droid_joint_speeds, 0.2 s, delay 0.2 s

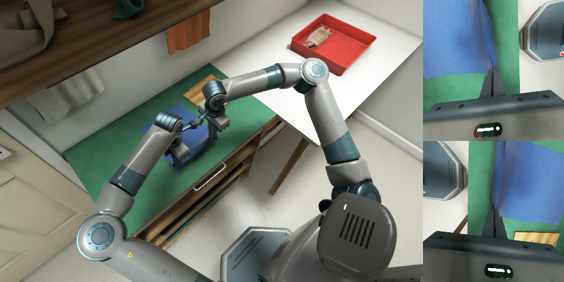R joints 114 27 -101 97 109 -87 -23, 609 -111 67, 4 0 -100, 100 -1 4, 2. L joints 110 24 -94 94 106 -92 -20, 610 77 66, 4 0 -100, -100 1 -4, 3. Torso joints 456. Base. Camera 211 260 903, 38 -35 -85, -67 -74 0

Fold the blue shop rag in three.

[0.07, -0.07, 0.06, -0.26, -0.07, -0.07, -0.17, 0.99, 0.10, -0.08, 0.02, -0.25, -0.08, -0.04, -0.16, 0.97, 0.000, 0.000, 0.000, 0.00]
